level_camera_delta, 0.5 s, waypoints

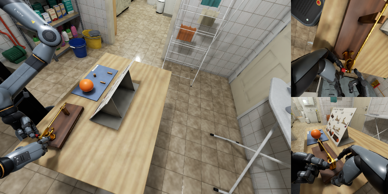R -405 620 169, -33 82 48, 87 6 49, 40, tips 17 7 124, 27 85 125, 6 44 75, -13 40 67. L -440 621 205, 71 20 -67, 18 -98 -9, 1, tips 16 -34 123, 24 -58 125, 6 -44 68, -13 -42 60. Base. Camera 1510, 10 78 62, 99 -13 0

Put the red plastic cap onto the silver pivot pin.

R500500501500500500501t500500500i500500500m500500500r500500500 L507500498500500500499t501496499i500504499m500500500r500500500 B500500500
